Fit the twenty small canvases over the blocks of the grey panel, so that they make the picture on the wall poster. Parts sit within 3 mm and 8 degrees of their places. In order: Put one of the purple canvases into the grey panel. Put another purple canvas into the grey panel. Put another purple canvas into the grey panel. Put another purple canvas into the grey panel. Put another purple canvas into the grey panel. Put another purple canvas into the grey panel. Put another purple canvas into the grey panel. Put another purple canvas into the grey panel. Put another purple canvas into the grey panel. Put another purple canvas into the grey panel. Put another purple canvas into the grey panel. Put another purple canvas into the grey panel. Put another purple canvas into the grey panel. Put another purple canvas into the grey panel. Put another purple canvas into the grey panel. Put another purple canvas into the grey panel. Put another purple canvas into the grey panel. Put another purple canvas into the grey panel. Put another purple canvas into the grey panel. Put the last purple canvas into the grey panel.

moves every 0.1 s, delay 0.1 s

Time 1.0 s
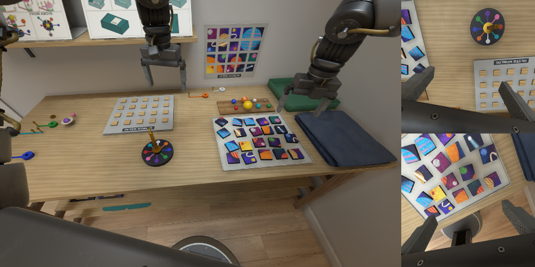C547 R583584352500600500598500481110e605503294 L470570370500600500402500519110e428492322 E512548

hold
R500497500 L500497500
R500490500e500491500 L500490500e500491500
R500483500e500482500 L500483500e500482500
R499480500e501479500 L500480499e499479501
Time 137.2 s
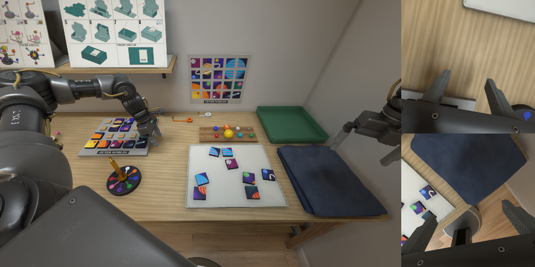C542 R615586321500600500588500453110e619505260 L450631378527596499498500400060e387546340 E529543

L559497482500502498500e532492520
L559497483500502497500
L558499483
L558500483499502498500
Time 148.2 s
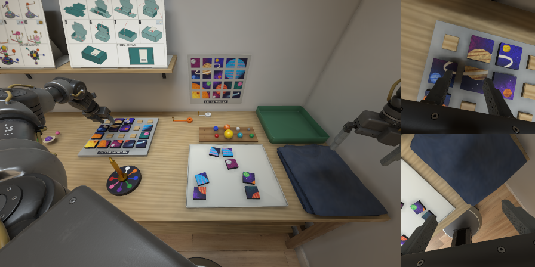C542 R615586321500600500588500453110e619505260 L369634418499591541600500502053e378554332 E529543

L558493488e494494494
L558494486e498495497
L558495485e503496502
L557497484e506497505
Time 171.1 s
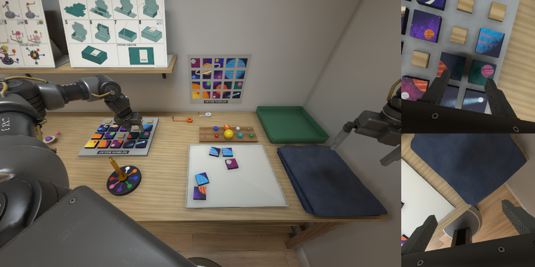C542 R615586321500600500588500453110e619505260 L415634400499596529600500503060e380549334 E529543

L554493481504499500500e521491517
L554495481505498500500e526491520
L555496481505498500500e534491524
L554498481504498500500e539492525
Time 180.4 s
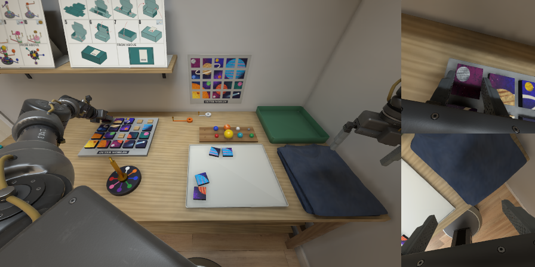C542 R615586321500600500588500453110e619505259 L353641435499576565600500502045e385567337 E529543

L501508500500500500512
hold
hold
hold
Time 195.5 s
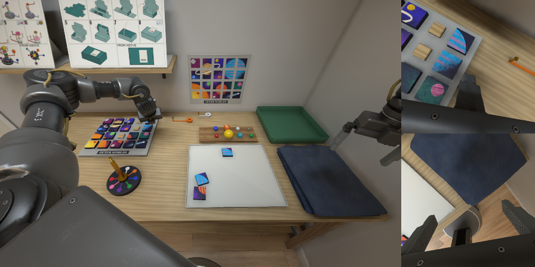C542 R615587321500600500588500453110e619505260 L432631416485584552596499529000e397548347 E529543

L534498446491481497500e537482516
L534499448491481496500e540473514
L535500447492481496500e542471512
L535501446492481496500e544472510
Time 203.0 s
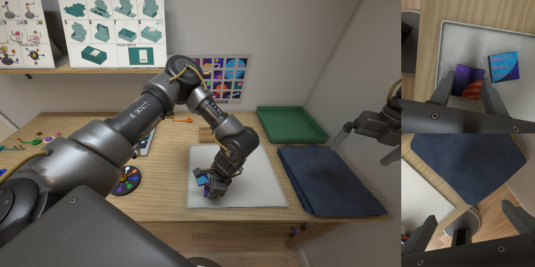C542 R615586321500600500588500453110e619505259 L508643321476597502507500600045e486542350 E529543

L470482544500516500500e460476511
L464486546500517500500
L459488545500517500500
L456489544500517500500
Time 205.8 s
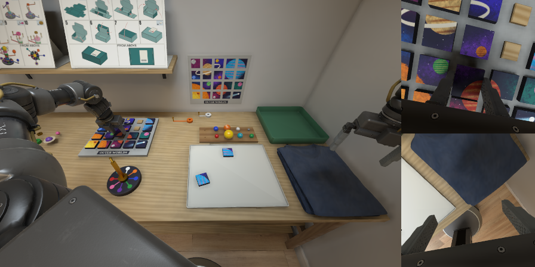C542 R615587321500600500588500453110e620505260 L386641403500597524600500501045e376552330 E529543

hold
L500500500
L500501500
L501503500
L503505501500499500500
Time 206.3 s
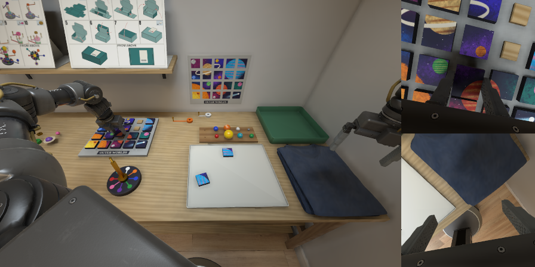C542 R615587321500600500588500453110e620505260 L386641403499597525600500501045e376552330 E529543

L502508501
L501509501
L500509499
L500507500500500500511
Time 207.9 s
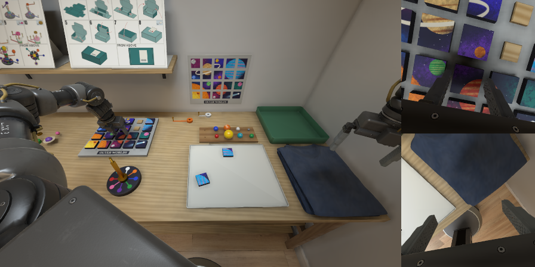C542 R615587321500600500588500453110e620505259 L387641403499597525600500502056e376552330 E529543

L551483496505514500500
L556486491505515499500
L557490484505515499500
L557492481505516498500
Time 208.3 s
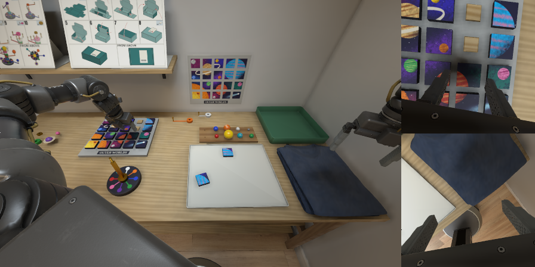C542 R615587321500600500588500453110e619505260 L402634403503595529599501487060e375550329 E529543

L556495478505516498500
L556496476505515498500
L556498474505515497500
L555499473505515497500
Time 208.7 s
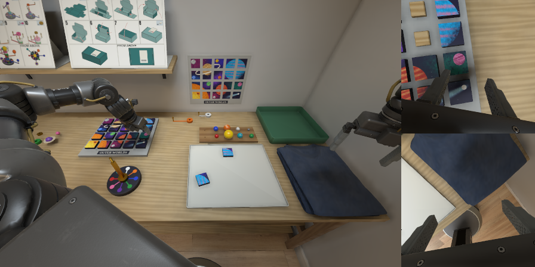C542 R615587321500600500588500453110e620505260 L427631394513593535593501464060e375550329 E529543

L554500471504516497500
L553501470504516497500e512498511
L553502469504516496500e514496513
L552503468504515496500
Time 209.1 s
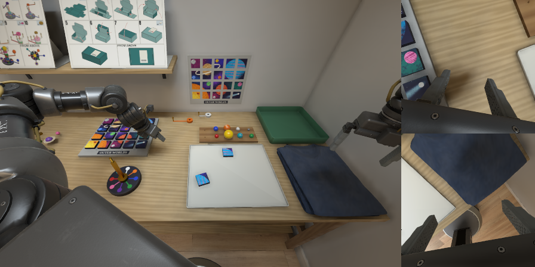C542 R615587321500600500588500453110e619505260 L446631384522590537585501447060e379550333 E529543

L552504466504515496500
L550505465504515496500
L549506464504516495500
L548507463503516495500
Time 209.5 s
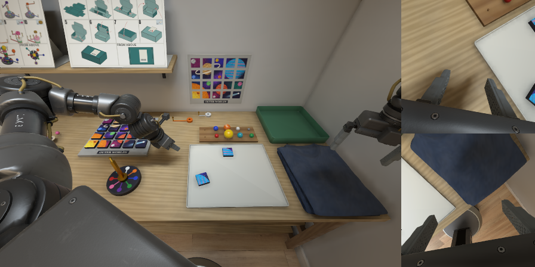C542 R615586321500600500588500453110e619505260 L470632370536586536570501429060e386550339 E529543

L546509461503515495500e527508519
L545510460503515495500e529512518
L542512457503515495500
L539513456502516495500
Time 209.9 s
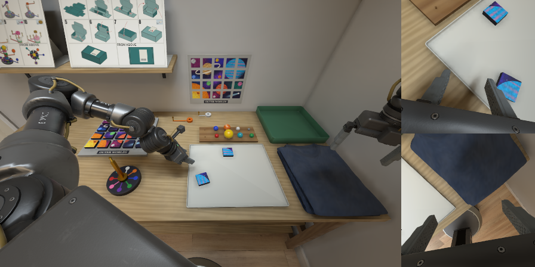C542 R615586321500600500588500453110e619505259 L488635355548582531554500416060e397553347 E529543

L530514460502516495500
L521513467502515495500
L511508480501509496500
hold
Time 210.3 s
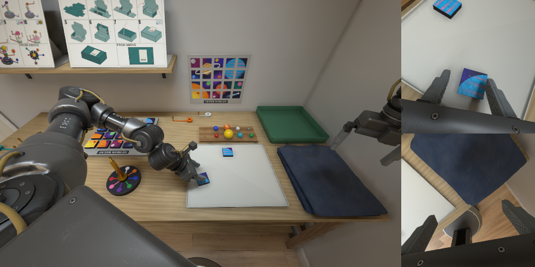C542 R615586321500600500588500453110e619505259 L501641339559578522535500406060e404564350 E529543

hold
L500500501500500500500
hold
hold
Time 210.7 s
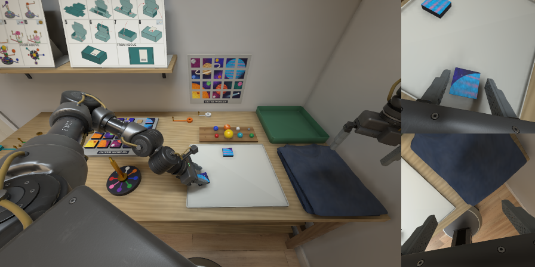C542 R615586321500600500588500453110e619505260 L502641337561576521532500405060e404566349 E529543

L499506501
L499512501500501500500
L499514501
L500512500
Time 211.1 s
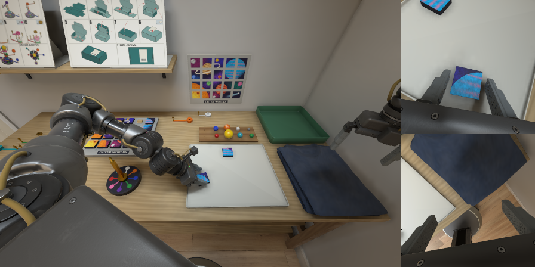C542 R615586321500600500588500453110e619505260 L502644337561577521532500405060e403568349 E529543

L500510500
L500507499
L500503500
hold
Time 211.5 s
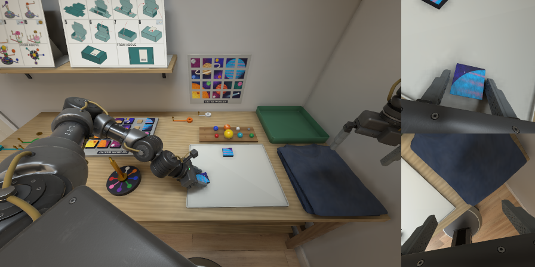C542 R615586321500600500588500453110e619505259 L502648337561576520531500405060e403571348 E529543

hold
L500500500500500500483
hold
hold
hold
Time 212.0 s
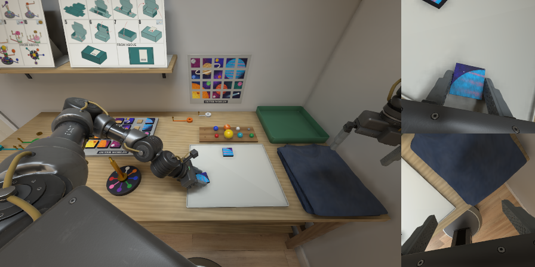C542 R615586321500600500588500453110e619505259 L502648337561576520531500405050e403571348 E529543

hold
hold
hold
L500486500500500500496e502486504
L499473503500499500500
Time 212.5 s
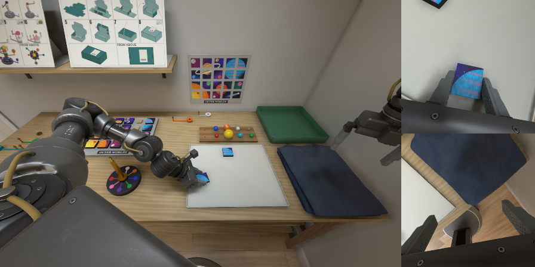C542 R615586321500600500588500453110e619505259 L502648337561576520531500405045e403571348 E529543

L495470520500494500500
L490476538500489501500
L481481551500485500500
L474484555500484500500
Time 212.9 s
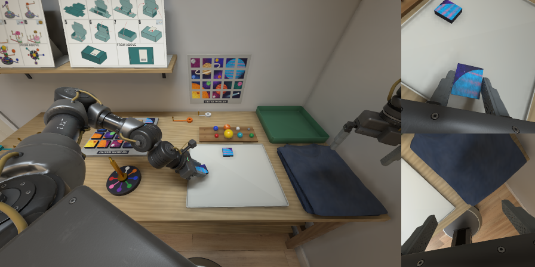C542 R615586321500600500588500453110e619505260 L500638345560576525538500408045e401562349 E529543

L467488555500484500500e473485486
L465490553500485500500e476486486
L463492551501485500500
L462493550501485500500
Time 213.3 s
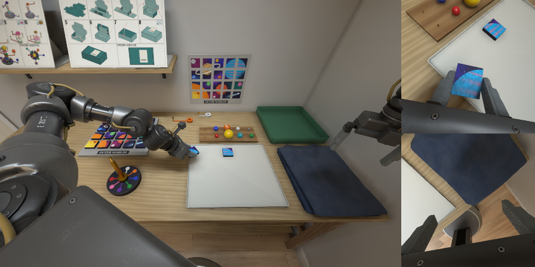C542 R615586321500600500588500453110e619505260 L488633366553577536557499418045e392556343 E529543

L460495549500485501500
L457496548500484501500
L457497546500484500500
L456498546500485500500
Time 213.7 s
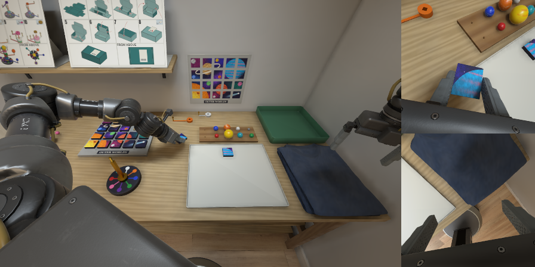C542 R615586321500600500588500453110e619505259 L472631386544577547573500431045e385554338 E529543

L455499545501485500500
L454500543501485500500e494497495
L452501543500484500500
L452502542500484500500
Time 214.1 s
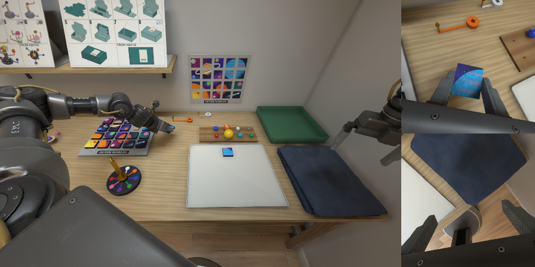C542 R615586321500600500588500453110e619505259 L454630404534576555585500448045e381554335 E529543

L451505540500484501500
L450505539501485501500
L449506538501485501500
L448508535500485500500
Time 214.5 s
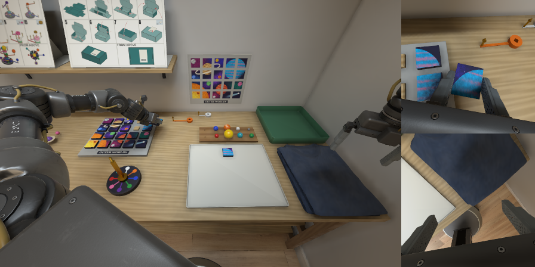C542 R615586321500600500588500453110e619505259 L434632420521577561594500467045e381554335 E529543

L446511532500484500500
L447512527500484500500e508502507
L452513521501485501500
L461512514501486501500
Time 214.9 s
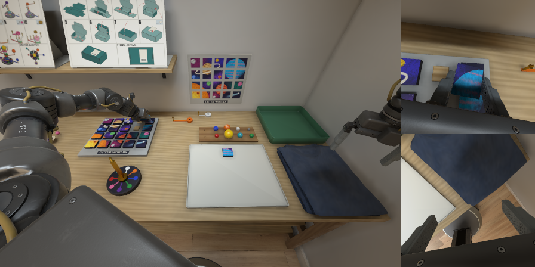C542 R615586321500600500588500453110e619505259 L413636433508577564599500488045e383556337 E529543

L477509506500490500500
hold
hold
L500499499
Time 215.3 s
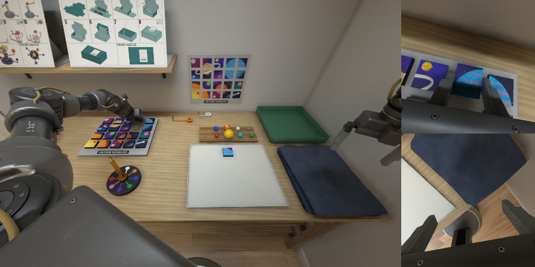C542 R615586321500600500588500453110e619505259 L402639436499577564600500502045e385558338 E529543

hold
L500501500
L501504499
L502507499
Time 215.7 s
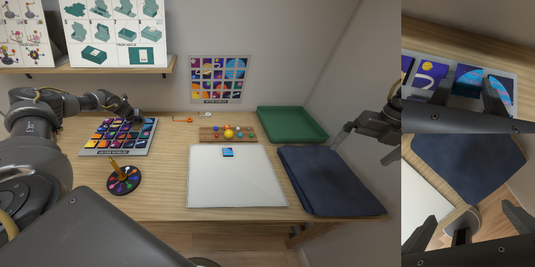C542 R615586321500600500588500453110e619505259 L402639436499577564600500502045e385558338 E529543

L501509499
L500509500
L500508500
L500506500500501500512
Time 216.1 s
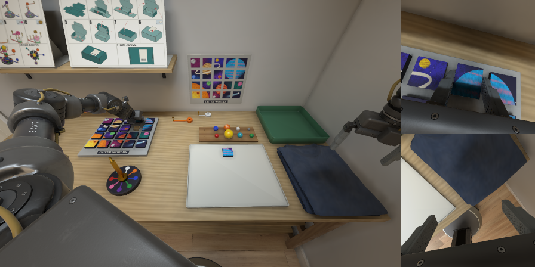C542 R615586321500600500588500453110e619505259 L403643436499577564600500502045e386559339 E529543

hold
hold
hold
hold
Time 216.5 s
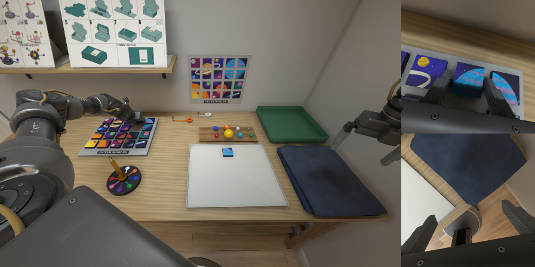C542 R615586321500600500588500453110e619505260 L403644436500577564600500501057e386560339 E529543

hold
hold
hold
hold
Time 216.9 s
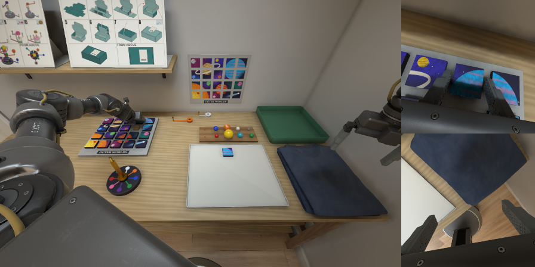C542 R615586321500600500588500453110e619505260 L403644436500577564600500501057e386560339 E529543

hold
hold
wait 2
L500486500
L503474498500500500504
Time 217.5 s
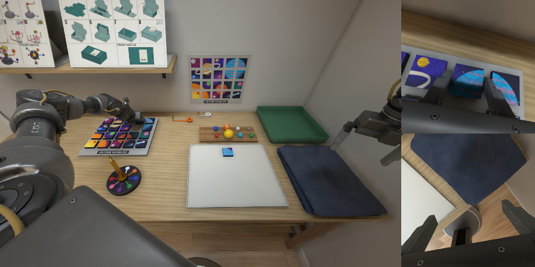C542 R615586321500600500588500453110e619505260 L403644436500577564600500501057e387560339 E529543

L515470488497500500500
L530477475494500500500
L541483467493500500500
L546488465492500501500
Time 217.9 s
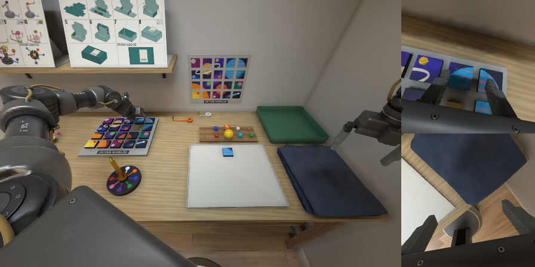C542 R615586321500600500588500453110e619505260 L408635432500579561600500501061e384555337 E529543

L548492464492500500500
L550494464492500500500e515489513
L549497464491499500500
L552497465491500500500
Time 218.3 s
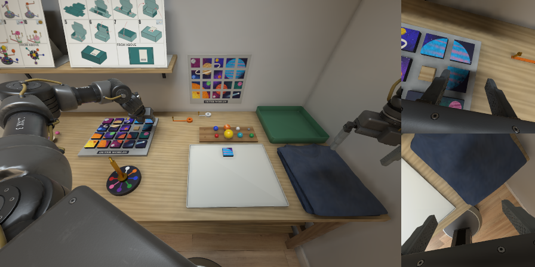C542 R615586321500600500588500453110e619505259 L424631420500584555600500501061e386552339 E529543

L553500465491500500500
L553501466492500500500
L552502466492499500500
L552502467491500500500e540492520
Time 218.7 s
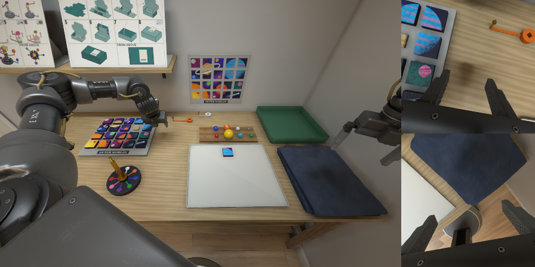C542 R615586321500600500588500453110e619505260 L447630404500590544600500501061e396549346 E529543

L553503468491500500500e545492520
L554503469492500500500e548487518
L553504470492500500500e552488516
L554504472492500500500e555484513
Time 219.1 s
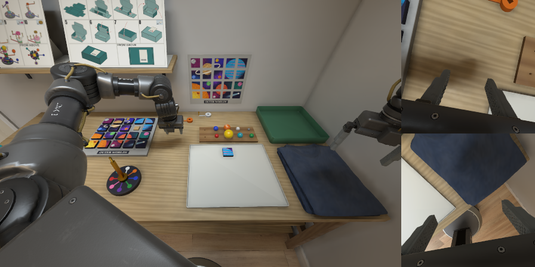C542 R615586321500600500588500453110e619505260 L465631393499594535600500502061e413546354 E529543

L554505473492500500500e554488510
L555506475492500500500
L555507477492500500500
L556509480492500500500
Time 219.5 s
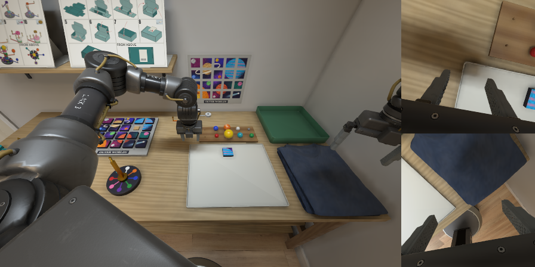C542 R615586321500600500588500453110e619505260 L489633381499597524600500502061e435541359 E529543

L558510483492500499500
L558511486492500499500
L557512492492500500500
L556514497492500500500
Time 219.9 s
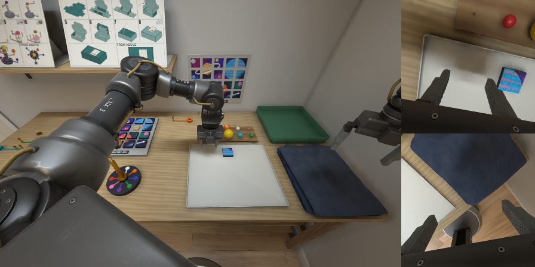C542 R615586321500600500588500453110e619505259 L509636375500599514600500502061e457545359 E529543

L548514503492500500500
L537512506493500499500
L521507506
L507502503499500499500
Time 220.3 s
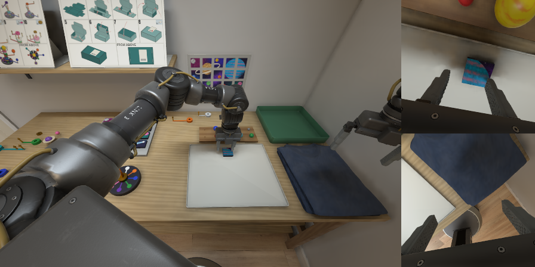C542 R615586321500600500588500453110e619505259 L531642375499600501600501502061e478551354 E529543

hold
hold
L500500501
hold
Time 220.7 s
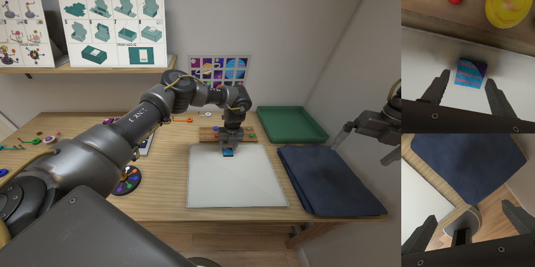C542 R615586321500600500588500453110e619505260 L533643375500600500600500502061e481552353 E529543

hold
L501504500
L502507500
L502510500
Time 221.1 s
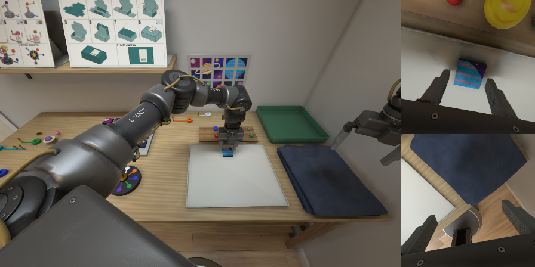C542 R615586321500600500588500453110e619505259 L533643376500600500600500502061e481552353 E529543

L501509500
L500509500
L500508500
L500507500
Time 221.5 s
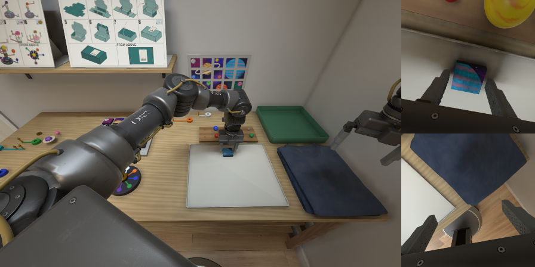C542 R615586321500600500588500453110e619505259 L534647376500600500600500502061e482555352 E529543

L500505500
L500503500
hold
hold
